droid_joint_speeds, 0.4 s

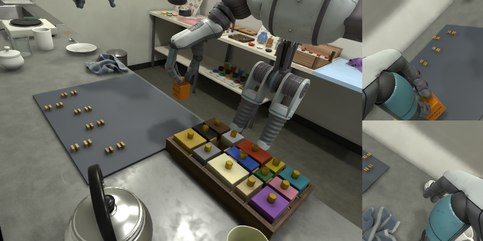R joints 18 68 12 108 66 -79 13, 591 -572 1162, 0 0 -100, 100 0 0, 119, tips 21 -14 152, 30 130 154, 6 130 155. L joints 90 42 -90 124 46 -71 66, 592 11 1063, 2 -1 -100, -93 37 -2, 7, tips 21 -43 153, 34 -69 155, 9 -71 154. Torso joints 554. Base. Camera 1030 478 1339, -57 -59 -56, -76 64 10

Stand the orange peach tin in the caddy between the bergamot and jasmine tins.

[0.00, 0.00, -0.01, -0.01, 0.00, 0.00, 0.00, 0.00, 0.000, 0.000, 0.000, 0.000, 0.000, 0.000, 0.000, 0.000, 0.000, -0.01, 0.46, 0.01, 0.05, 0.11, 0.21, -0.24, 1.00, 0.002, -0.003, -0.001, 0.000, 0.000, 0.000, 0.000, 0.000, 0.000, 0.002, 0.000, 0.000, 0.000]
